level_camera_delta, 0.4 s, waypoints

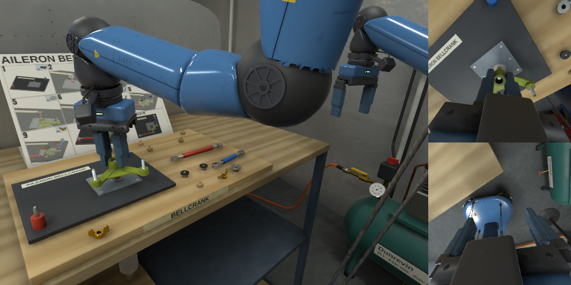R 386 177 706, 0 100 0, 94 0 35, 94. L -198 228 473, -1 99 10, 99 2 -11, 23. Camera 308, 1 37 93, 100 -2 0

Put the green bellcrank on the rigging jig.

R500500501500500500500 L500502502500472498477
